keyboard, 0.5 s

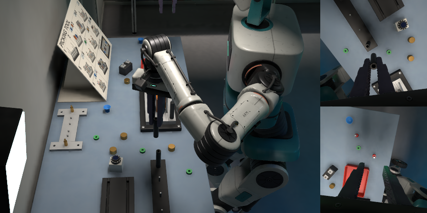R 42 749 1501, 0 100 0, 100 0 6, 42. L 0 789 848, 0 100 -1, -94 0 34, 14. Base. Camera 981, 1 65 76, 100 -2 0

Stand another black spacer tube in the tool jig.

L> a16 r30 w112 x14
